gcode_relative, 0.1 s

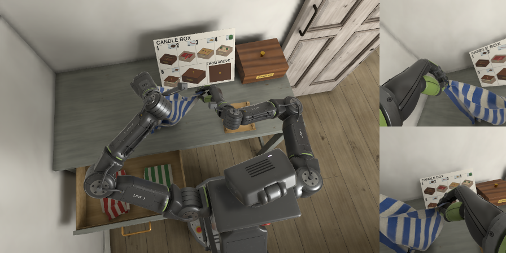R 490 94 1109, 42 65 -63, 90 -40 18, 0, tips 18 45 122, 24 56 125, 6 50 123, -10 43 56, -22 42 51. L 484 293 1250, 36 6 -93, -86 -37 -35, 0, tips 17 -43 122, 23 -57 125, 6 -54 124, -10 -43 56, -22 -41 51. Base. Camera -18 210 2052, 36 -5 -93, -18 -98 -2

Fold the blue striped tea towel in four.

T1 G91 G1 X-5.1 Y-2.4 Z12.0 A-2.0 B-0.4 C0.9 S0.0
T2 G91 G1 X-4.0 Y5.1 Z2.9 A-0.1 B-0.2 C-1.3 S0.0
